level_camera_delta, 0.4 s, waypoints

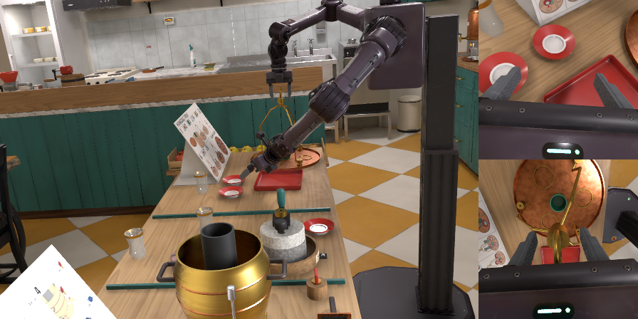R 146 371 1986, 0 100 0, 99 0 -13, 64. L 1 582 1665, -53 62 58, 74 -1 67, 110. Base. Camera 651, -3 30 95, 100 10 0

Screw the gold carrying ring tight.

R500500501500446499500 L500500500 B500500500
